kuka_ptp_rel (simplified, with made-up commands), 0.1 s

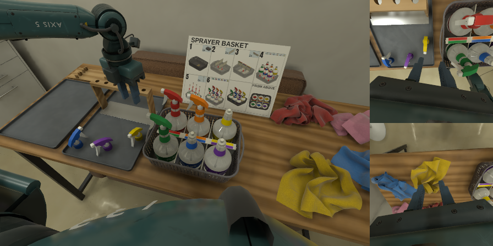R joints 87 89 -80 135 -90 88 -145, 331 -330 1055, 16 4 -99, -19 98 0, 34. L joints 115 54 -120 100 -77 78 25, 466 289 1033, -1 0 -100, -28 -96 0, 36. Torso joints 452. Base. Head 15 48. Camera 105 20 1378, 65 17 -74, 26 -97 0

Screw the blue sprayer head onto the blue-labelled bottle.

L: PTP_REL {A1 1.22, A2 3.71, A3 -2.30, A4 0.79, A5 -1.21, A6 -0.47, A7 -2.42}
